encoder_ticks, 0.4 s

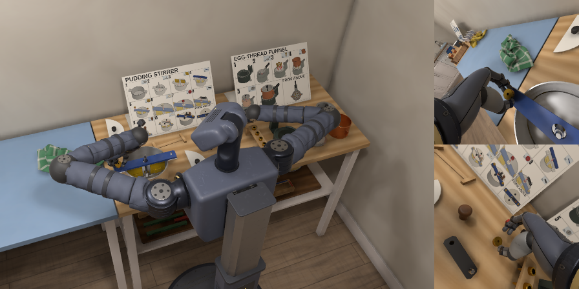R joints 82 74 -100 120 50 -49 51, 495 -295 53, 0 0 -100, 98 18 0, 36, tips 15 22 124, 24 72 125, 6 72 125, -10 40 66, -22 39 60. L joints 101 52 -108 127 61 -102 128, 461 262 123, 0 -1 -100, -58 -81 1, 21, tips 15 -28 124, 24 -64 125, 6 -64 125, -10 -43 56, -22 -42 51. Torso joints 703. Base. Camera -761 517 1520, 60 -35 -72, -45 -89 6
2984,2892,913,3419,2619,1488,2629,36,15,22,124,24,72,125,6,72,125,-10,40,66,-22,39,60,3197,2641,824,3496,2745,888,3507,21,15,-28,124,24,-64,125,6,-64,125,-10,-43,56,-22,-42,51,703,0,0,2048

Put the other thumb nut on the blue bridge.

2980,2890,912,3417,2615,1492,2633,36,15,21,124,24,72,125,6,72,125,-10,40,66,-21,39,60,3197,2640,824,3496,2746,888,3507,6,16,-37,122,24,-60,124,6,-60,124,-10,-43,55,-22,-42,51,703,0,0,2048
